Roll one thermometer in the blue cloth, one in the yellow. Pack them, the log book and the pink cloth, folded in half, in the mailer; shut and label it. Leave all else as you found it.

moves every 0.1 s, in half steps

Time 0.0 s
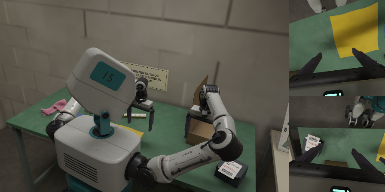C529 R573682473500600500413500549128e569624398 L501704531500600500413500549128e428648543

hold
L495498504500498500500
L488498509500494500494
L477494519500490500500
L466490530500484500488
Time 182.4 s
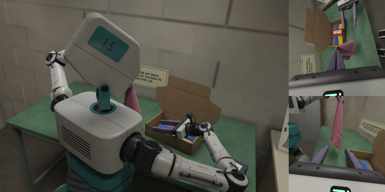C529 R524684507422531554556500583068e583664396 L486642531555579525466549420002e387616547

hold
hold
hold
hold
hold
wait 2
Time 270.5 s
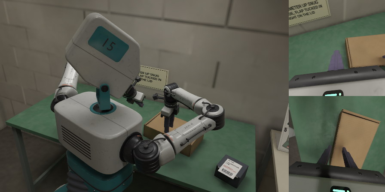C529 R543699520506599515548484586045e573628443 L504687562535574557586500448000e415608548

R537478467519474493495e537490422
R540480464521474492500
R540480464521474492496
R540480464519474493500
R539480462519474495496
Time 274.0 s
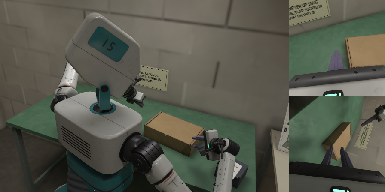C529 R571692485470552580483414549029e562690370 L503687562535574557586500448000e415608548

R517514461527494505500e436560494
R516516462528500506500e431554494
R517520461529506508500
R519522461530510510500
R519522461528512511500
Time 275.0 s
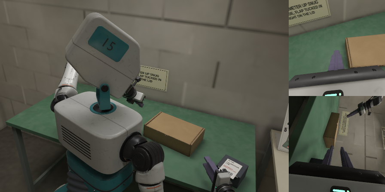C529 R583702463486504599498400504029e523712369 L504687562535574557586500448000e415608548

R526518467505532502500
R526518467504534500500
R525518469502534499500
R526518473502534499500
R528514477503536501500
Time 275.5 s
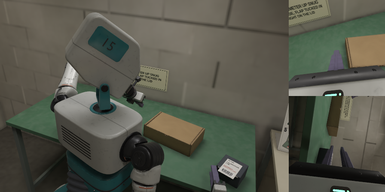C529 R590707454517500599499400500029e505715370 L503687562535574557586500448000e415608548

R525512482503536501500
R524512484500534500500
R525510488500534500500
R524508491500534500500e450500527
R521508492500534500500e454494515
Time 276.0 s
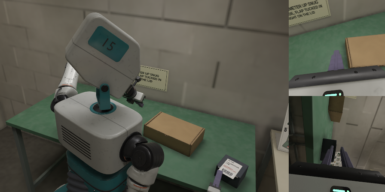C529 R596710451545499589500400499029e490716378 L504687562535574557586500448000e415608548

R519506493500530500500e464490501
R516504492500524500500e476490492
R512504493500518500500e486492490
R507502497500512500500e492494490
R504502499500506500500e495496493
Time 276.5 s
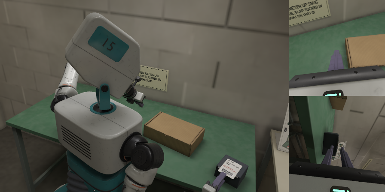C529 R601711449565499576499400500029e484714376 L503687562535574557586500448000e415608548

Re499498496
hold
hold
R501500504
R504500505500500500497
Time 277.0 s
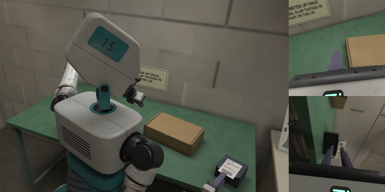C529 R601712449566499575499400500029e485713376 L503687562535574557586500448000e415608548

R508500510
R511500513
R513500512
R513500512500500500496
R514500514
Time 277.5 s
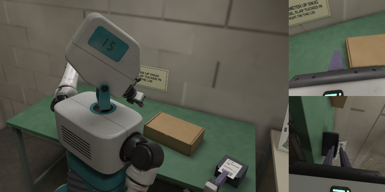C529 R604712452566499575499400500022e488715376 L503687562535574557586500448000e415608548

R511500513
R508500510
R507500506
hold
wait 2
R500500500500500500496
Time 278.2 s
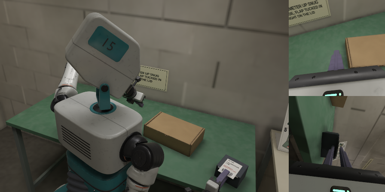C529 R606712454566499575499400500022e491716377 L503687562535574557586500448000e415608548

hold
hold
R500500500500500500496
R500500500500500500496
R500500500500500500496
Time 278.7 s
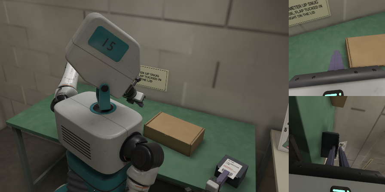C529 R606712454566499575499400500013e491716377 L503687562535574557586500448000e415608548

R500500500500500500496
R500500500500500500497
R500500500500500500497
hold
R500502500501500502497
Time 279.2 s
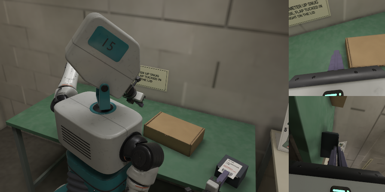C529 R606711454566499575499400499000e491716377 L503687562535574557586500448000e415608548

hold
hold
hold
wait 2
R500506500
R500504500
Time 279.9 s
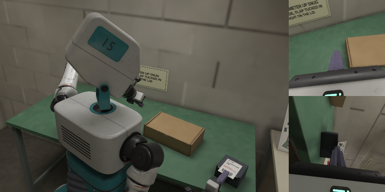C529 R606711454566498575499400499000e491716377 L503687562535574557586500448000e415608548

R497500499
R497494499
R497488499
R497486497 L500500500
R497488497500500500500
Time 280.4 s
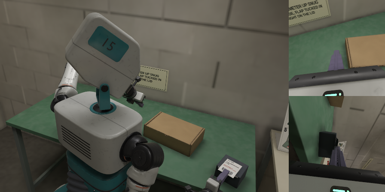C529 R606709454566499575500400499000e492715375 L504687562535574557586500448000e415608548

R499488498
R500488500
R500488500
R500492500
R499494498
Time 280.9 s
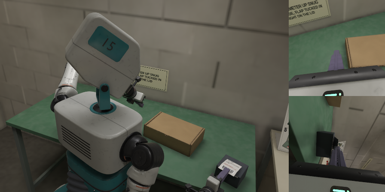C529 R605706454566499575500400499000e492715374 L504687562535574557586500448000e415608548

hold
R500500500
hold
hold
R499496503
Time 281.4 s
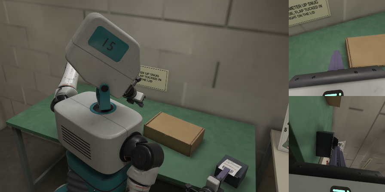C529 R605705454566499575500400499000e492715373 L504687562535574557586500448000e415608548

R500490504
R498480507
R497474508
R495472510
R495470510
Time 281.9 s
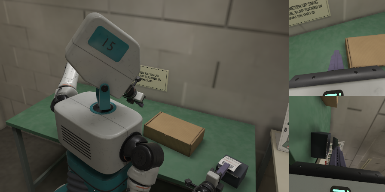C529 R605700455566499575500400499000e493715374 L504687562535574557586500448000e415608548

R495472510
R497474510
R498478507
R500486504
hold
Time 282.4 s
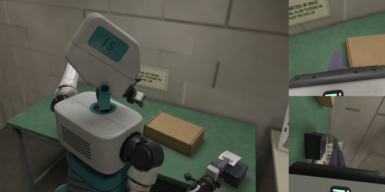C529 R604694458566499575500400499000e494716377 L504687562535574557586500448000e415608548

hold
hold
R498500505502500499500
R493500511504500499500
R490502519506500500500
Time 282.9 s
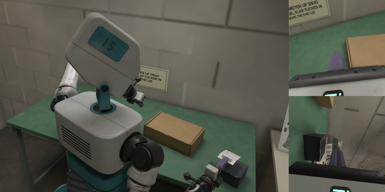C529 R603694459566498575499400497000e494717378 L504687562535574557586500448000e415608548

R486502526510500498500
R485502529512500498500
R485504529512500498500
R485504529512500498500
R485502527510500498500
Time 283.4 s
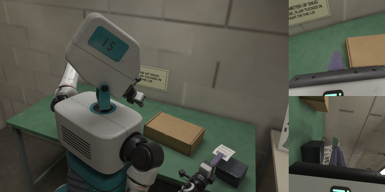C529 R599694467566488574497401486000e491717380 L504687562535574557586500448000e415608548

R488502519508498499500
R492500514e498502505
R498500507502500499500e495502508
Re499502503
hold
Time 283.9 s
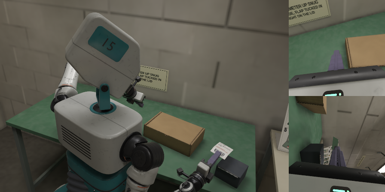C529 R598695470566485574497401483000e491717380 L504687562535574557586500448000e415608548

hold
R509490490504508500500
R519480482510516498500
R522478479512520498500e495502510
R521480477512522498500e505500492
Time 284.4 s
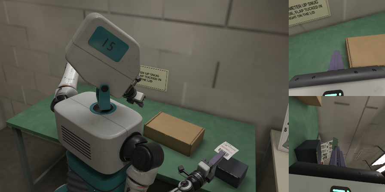C529 R602691466574480564494403477000e489717383 L504687562535574557586500448000e415608548

R519480476512522498500e519496471
R517482472512520498500e521494471
R517486470513520500500e510498488
R512486474510520498500e498502507
R502492489506512500500e492504514
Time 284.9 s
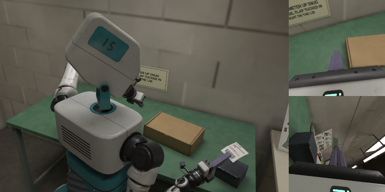C529 R606687459583473548487406469000e492717379 L504687562535574557586500448000e415608548

R494498507502502499500
R485502523498494501500
R479504534496492501500
R472504540496490501500e481502524
R468502546496488501500e499500503
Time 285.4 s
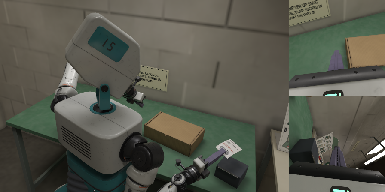C529 R601687466582474552489405470000e489718384 L504687562535574557586500448000e415608548

R468502551496488501500e554496452
R468506551494488502500e609488414
R467510549493488503500e630478419 L504500500498500501500
R465508549494488502500e629472445 L507498502
R465506549494488502500e624472470 L511498502496502501500
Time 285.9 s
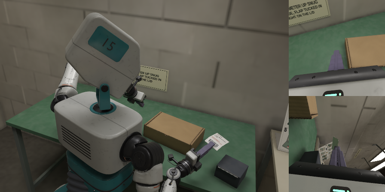C529 R591689481575479562495404474000e514714368 L505687563535575557586500448000e416608548

R466506547494488502500e614472491 L515498501495502504510
R466506547494488502500e607470505 L520496503495502504507
R467506549494488502500e597472519 L525494503495502504509
R467506549494488502500e590472530 L529494504493502505500
R465506549494488502500e585472538 L533494503491502505500
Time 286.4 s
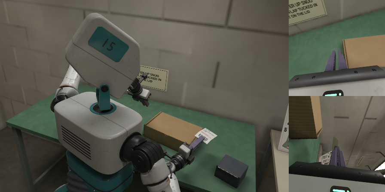C529 R581690494569483571499402478000e542706371 L511685564532579552585500447004e420607547

R465504549494490502500e585468549 L533494503491502505500
R465504549493490503500e585462560 L532494501491502505510
R465504549491492504500e582456570 L534496500491502505500
R463506550490492502500e575454581 L535496497491500505504
R464506552490492502500e565454587 L535496495491500505500
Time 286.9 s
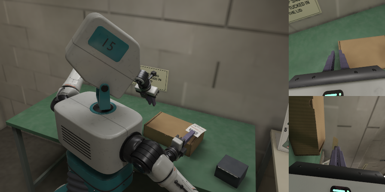C529 R573691506564489576502401484000e564696388 L520684563528585545584500446018e429607546

R463506550488494502500e553456589 L533498496491502505503
R463504550487494500500e540458588 L535498495493502503500
R463506550487494500500e527462584 L535498495493502503503
R463506548490494502500e517466579 L535498495491502505500
R463504544490494502500e509468576 L534500494491502505503
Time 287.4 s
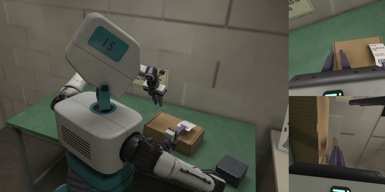C529 R562693520560498580503400495000e574686412 L530684562524590536583500445027e439609545

R464504539490496502500e505474569 L534502494493502505500
R465506537490496502500e498478563 L534502494493502505503
R464506535493496503500e494480558 L532502494493500505500
R465504532493496503500e493480554 L528502496493500505500
R468504529492496501500e491484548 L523504498494502502500
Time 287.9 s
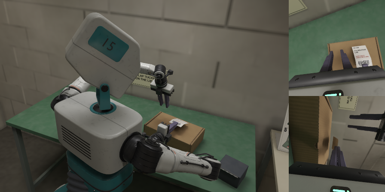C529 R552694530557505582504400503000e573680429 L539684560520593530583500444030e450613542

R473504525494498500500e490488540 L518502497496502501500
R481504518496498501500e492490529 L512500498
R490502512496498501500 L510500498498500501503
hold
R499500503
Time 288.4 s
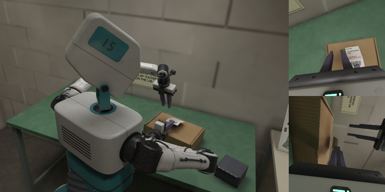C529 R549695534556508582505400507000e571677435 L541685560519594528582500443033e453615540

hold
hold
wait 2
R500502500e500494504 L504502499
R500504500e501490508 L509506496
R500508500e502488510 L517512494
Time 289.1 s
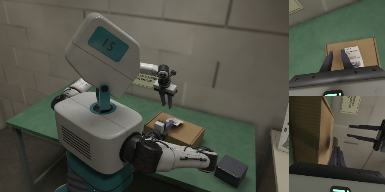C529 R549696534556508582505400507000e571676436 L542686560519594528582500443033e454615540

R500512500e499490509 L522516490
R500512500e499490509 L526516490
R500512500e499492509 L528516489
R500514500e499492509 L528518489
R500514500e499492509 L526520490
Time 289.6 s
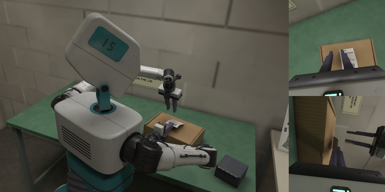C529 R549699534556508582505400507000e571674439 L550690557519594528582500443033e461619536

R500512500 L524518489
R500512500 L524520489
R499510498498500501500 L522520490
R499510496 L519520488
R497510497 L519520488
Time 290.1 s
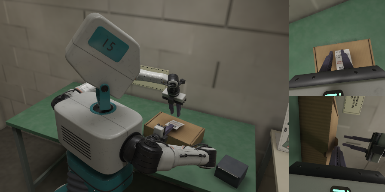C529 R548702533556509582505400507000e571674439 L555695554519594528582500443033e467624533

R497510499 L519520488
R499510498498500501500 L518522491
R499508498 L516522492
R499506498 L514522492
R497504499 L509524495
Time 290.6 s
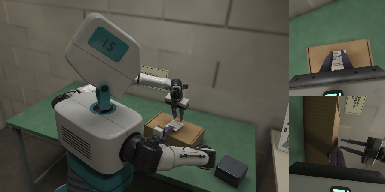C529 R548704533556510582505400508000e571675439 L560702551519594528582500443033e472628529

L506524498
L504522499
L501520497
L499516498
L500512500
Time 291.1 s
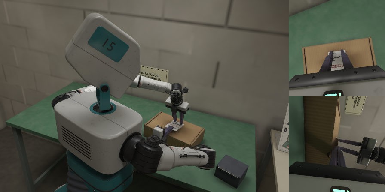C529 R548705533556510582505400508000e570675439 L560707551519594528582500443033e473631529

L501510502
L501510502
L500512500
hold
hold
R500498500500500500509
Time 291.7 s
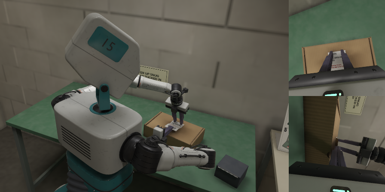C529 R548704533556510582505400508000e570675439 L560707551520594528582500443033e473632529

R500494500
hold
hold
hold
hold
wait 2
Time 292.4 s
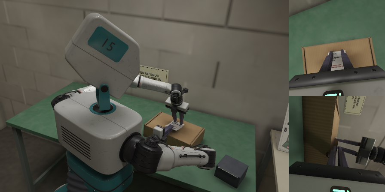C529 R548704533556509582505400508008e571675439 L560707551520594528582500443033e473632529

hold
R503502501
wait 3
R499502498
R496500495
R492500490
R490500485
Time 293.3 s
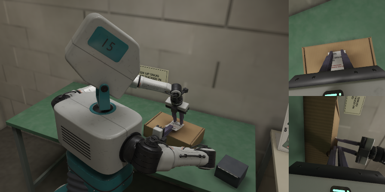C529 R547703531556510582505400508008e571675439 L560707551520594528582500443033e473632529

R488500479
R486498475500500500504
R493496475
R501490474500500500509
R515484473
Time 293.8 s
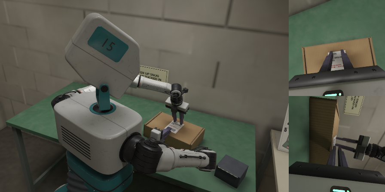C529 R544702524556510582505400508017e571676436 L560707551520594528582500443033e473632529

R525480471502502499507
R534478470
R539476473502500499506
R545474472
R550474473502500499506
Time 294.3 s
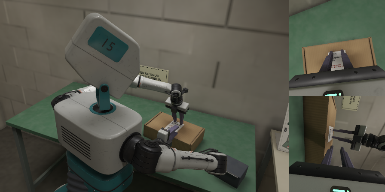C529 R552696517556508582505400507030e579670425 L560707551520594528582500443033e473632529

R554474473
R557476474502500499506
R558476474503500497500
R558476474503500497506e513460433
R558478474
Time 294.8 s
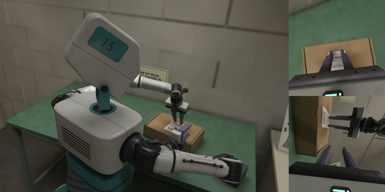C529 R567689509556506582503400505048e584660407 L560707551520594528582500443033e473632529

R557476474502500499506
R558476472
R557476474502500499504
R551478476
R544482481502502499500
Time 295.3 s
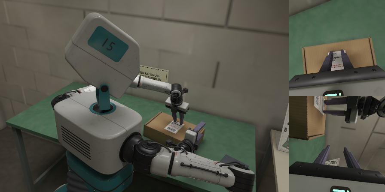C529 R584682501556504583502400503058e583652387 L560707551520594528582500443033e473631529

R533488485
R521492492
R511496496
hold
hold
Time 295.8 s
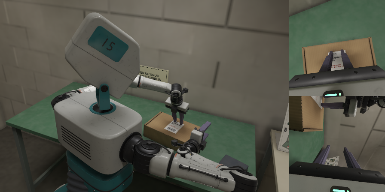C529 R589679499557503582502400503058e582650381 L560707551520594528582500443033e473631529

R501502502
hold
hold
L500508500
L500502500
L499494498
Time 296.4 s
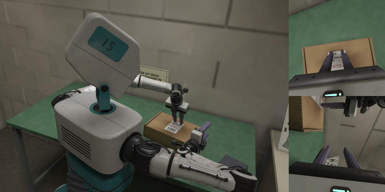C529 R589680499557503582502400503058e582650381 L560707551519594528582500443033e473631529

L496486495
L491482488
L487488482
L483496477
L483500477
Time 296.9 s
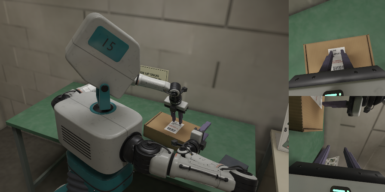C529 R589680499557503582502400503058e582650381 L558704547520594528582500443033e471627531

L484506476
L486510480
L491512488
L496512495
L499512498
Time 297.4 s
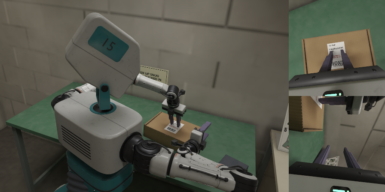C529 R589680499557503582502400503058e582650381 L555706543520594528582500443033e469626532

L500512500
L500510500
L500510500
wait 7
L500506500
L499502498
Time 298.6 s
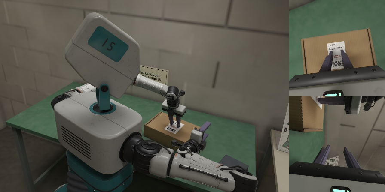C529 R588680499557503582502400503058e582650381 L555707543520594528582500443033e469626532

L499492496
L495484493
L491482488
L487488482
L485496478
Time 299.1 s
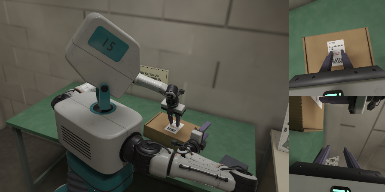C529 R589680499557503582502400503058e582650381 L553705541520594528582500443033e467623533

L483500477
L483506479
L487512482
L493514488
L498512494
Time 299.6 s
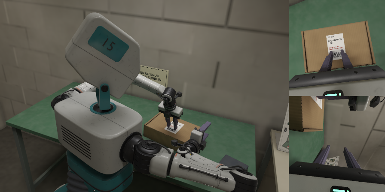C529 R589680499557503582502400503058e582650381 L549706535520594528582500443033e466622533

L499512498
L500512500
L500510500
L501510502
hold
